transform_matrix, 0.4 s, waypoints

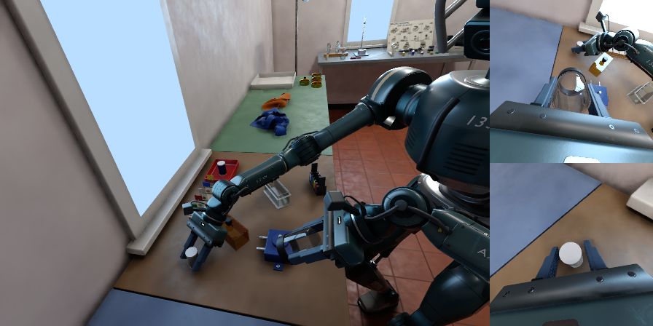R 752 -93 30, 65 35 -67, 47 -88 0, 47. L 518 74 186, 67 -42 -61, -53 -85 0, 53. Base. Camera 669 368 603, -18 -82 -54, -96 28 -10
right matrix: 0.597 0.467 0.653 0.752 0.315 -0.884 0.345 -0.093 0.738 0.000 -0.674 0.030; gripper: 0.047
left matrix: 0.518 -0.526 0.675 0.518 -0.318 -0.851 -0.419 0.074 0.794 0.002 -0.608 0.186; gripper: 0.053
base: 0.000 0.000 0.000

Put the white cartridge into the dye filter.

right matrix: 0.600 0.465 0.651 0.751 0.317 -0.886 0.340 -0.093 0.734 0.002 -0.679 0.030; gripper: 0.027
left matrix: 0.518 -0.526 0.675 0.518 -0.318 -0.851 -0.418 0.074 0.794 0.002 -0.608 0.185; gripper: 0.041
